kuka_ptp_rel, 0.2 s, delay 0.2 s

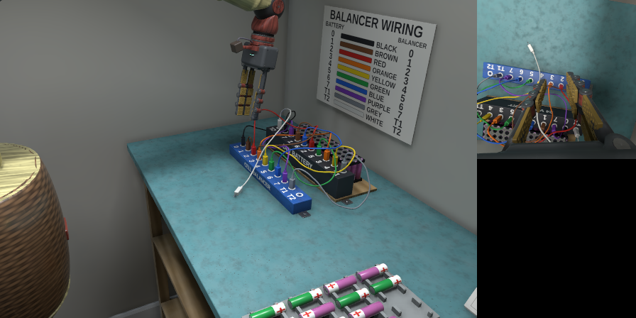R joints -7 35 38 40 -2 80 -5, 723 72 185, -23 -6 -97, -21 98 -1, 40. Torso joints 301. Base. Camera 239 -877 576, 38 80 -45, 90 -43 0

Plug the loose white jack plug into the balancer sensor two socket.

PTP_REL {A1 0.35, A2 -6.50, A3 4.25, A4 5.05, A5 -0.36, A6 -7.85, A7 11.94}
